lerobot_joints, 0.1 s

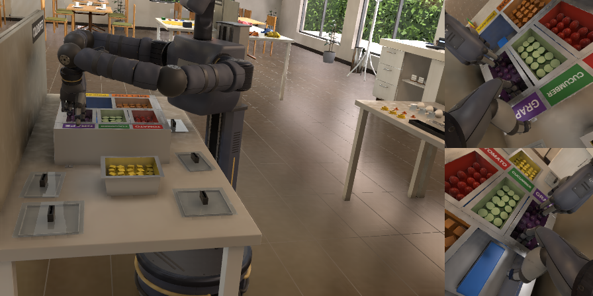R joints 95 46 -87 107 97 -78 0, 472 -150 114, -18 -29 -94, 43 83 -34, 58, tips 15 9 125, 24 83 125, 6 83 125, -10 40 66, -21 39 60. L joints 92 12 -82 64 103 -93 -65, 569 28 114, 15 32 -93, 45 82 36, 59, tips 15 -9 125, 24 -83 125, 6 -83 125, -10 -40 66, -22 -39 60. Torso joints 596. Base. Camera 1207 1330 576, -66 -67 -34, -73 68 9
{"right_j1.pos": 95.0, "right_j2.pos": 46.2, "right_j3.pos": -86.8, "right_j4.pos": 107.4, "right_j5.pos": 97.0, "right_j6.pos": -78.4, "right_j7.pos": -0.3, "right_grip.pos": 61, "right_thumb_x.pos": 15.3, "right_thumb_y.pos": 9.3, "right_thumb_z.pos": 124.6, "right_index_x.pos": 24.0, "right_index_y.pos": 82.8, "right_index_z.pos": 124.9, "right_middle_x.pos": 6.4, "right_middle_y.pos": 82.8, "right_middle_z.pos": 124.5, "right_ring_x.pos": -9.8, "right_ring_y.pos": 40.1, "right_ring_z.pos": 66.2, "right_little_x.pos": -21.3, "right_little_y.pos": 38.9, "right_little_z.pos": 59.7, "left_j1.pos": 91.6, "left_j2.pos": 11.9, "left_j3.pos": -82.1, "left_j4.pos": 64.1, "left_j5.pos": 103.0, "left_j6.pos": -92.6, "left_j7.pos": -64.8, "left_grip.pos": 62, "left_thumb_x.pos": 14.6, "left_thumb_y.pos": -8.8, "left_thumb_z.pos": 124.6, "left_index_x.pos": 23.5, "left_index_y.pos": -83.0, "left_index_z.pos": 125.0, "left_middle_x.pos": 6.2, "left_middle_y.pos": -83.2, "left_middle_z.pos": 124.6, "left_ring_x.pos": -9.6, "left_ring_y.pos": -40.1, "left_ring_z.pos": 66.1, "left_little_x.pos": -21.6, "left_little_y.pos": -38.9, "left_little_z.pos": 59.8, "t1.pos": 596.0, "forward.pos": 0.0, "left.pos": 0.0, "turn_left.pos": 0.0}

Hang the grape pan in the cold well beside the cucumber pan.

{"right_j1.pos": 94.9, "right_j2.pos": 46.2, "right_j3.pos": -87.0, "right_j4.pos": 107.1, "right_j5.pos": 97.1, "right_j6.pos": -79.0, "right_j7.pos": -0.5, "right_grip.pos": 49, "right_thumb_x.pos": 15.3, "right_thumb_y.pos": 5.4, "right_thumb_z.pos": 124.6, "right_index_x.pos": 23.3, "right_index_y.pos": 75.7, "right_index_z.pos": 124.9, "right_middle_x.pos": 6.4, "right_middle_y.pos": 80.3, "right_middle_z.pos": 124.5, "right_ring_x.pos": -9.8, "right_ring_y.pos": 40.1, "right_ring_z.pos": 66.2, "right_little_x.pos": -21.1, "right_little_y.pos": 39.0, "right_little_z.pos": 59.8, "left_j1.pos": 91.6, "left_j2.pos": 12.0, "left_j3.pos": -82.2, "left_j4.pos": 64.0, "left_j5.pos": 102.4, "left_j6.pos": -92.9, "left_j7.pos": -65.1, "left_grip.pos": 50, "left_thumb_x.pos": 14.6, "left_thumb_y.pos": -4.9, "left_thumb_z.pos": 124.5, "left_index_x.pos": 22.5, "left_index_y.pos": -76.5, "left_index_z.pos": 125.5, "left_middle_x.pos": 6.1, "left_middle_y.pos": -78.7, "left_middle_z.pos": 124.7, "left_ring_x.pos": -9.6, "left_ring_y.pos": -40.1, "left_ring_z.pos": 66.2, "left_little_x.pos": -21.0, "left_little_y.pos": -39.0, "left_little_z.pos": 59.2, "t1.pos": 595.7, "forward.pos": 0.0, "left.pos": 0.0, "turn_left.pos": 0.0}
